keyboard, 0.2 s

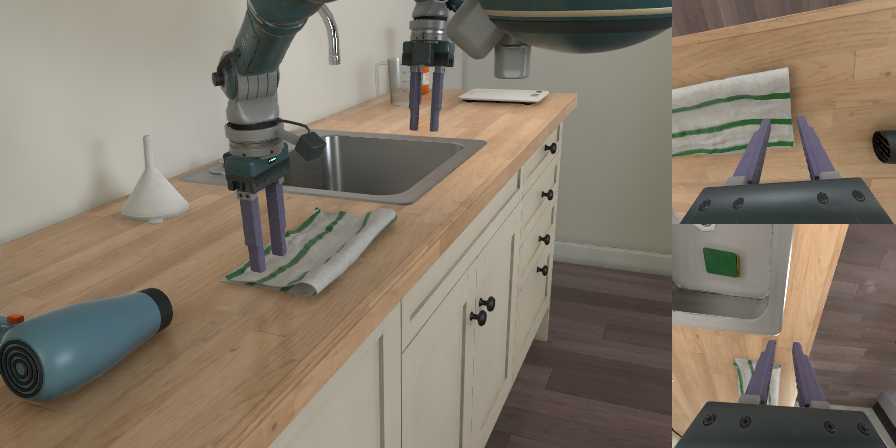R 145 237 1202, -7 99 -15, 91 0 -41, 24. L -97 323 829, 3 100 7, -47 8 -88, 39. Camera 1280, -1 33 95, 100 3 0

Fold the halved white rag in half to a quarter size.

L> d1 f5 s1 q2
